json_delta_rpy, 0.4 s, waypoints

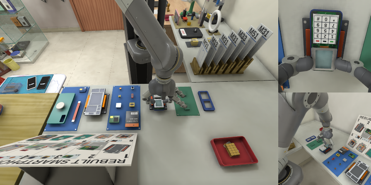R 485 -91 44, 1 0 -100, 32 95 0, 36, tips 0 -32 158, 30 124 158, 0 28 160, -30 121 160. Base. Camera 777 -278 586, -57 17 -80, 33 94 -4

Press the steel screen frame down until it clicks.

{"arm": {"position": {"x": 0.0, "y": 0.0, "z": -12.0}, "rotation": {"roll": 0.6, "pitch": -0.1, "yaw": -0.2}, "grip": 0.22, "thumb": {"thumb_x": 0.0, "thumb_y": 1.6, "thumb_z": 0.0}, "index": {"index_x": 0.0, "index_y": -1.2, "index_z": 0.2}, "middle": {"middle_x": 0.0, "middle_y": -1.6, "middle_z": 0.0}, "ring": {"ring_x": 0.0, "ring_y": -0.8, "ring_z": 0.7}}, "base": {"forward": 0.3, "left": 0.0, "turn_left": 0.0}}
